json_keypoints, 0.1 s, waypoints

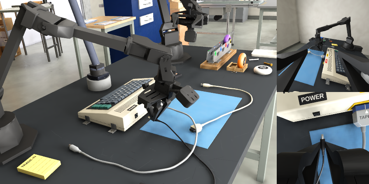R 401 -149 35, -22 1 -98, 4 100 0, 9. L 298 201 236, 26 -96 -13, -96 -27 5, 66. Camera 835 -722 442, -60 69 -41, 78 62 -8
{"right": {"points": [427.3, -149.8, 152.4, 400.3, -163.3, 35.3, 401.4, -134.3, 35.3]}, "left": {"points": [266.5, 315.9, 251.5, 256.4, 189.5, 238.5, 339.1, 212.6, 234.1]}}

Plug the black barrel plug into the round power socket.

{"right": {"points": [412.0, -150.0, 151.0, 386.0, -162.4, 34.0, 384.6, -142.4, 33.9]}, "left": {"points": [266.6, 315.9, 251.4, 256.5, 189.5, 238.5, 339.2, 212.6, 234.0]}}
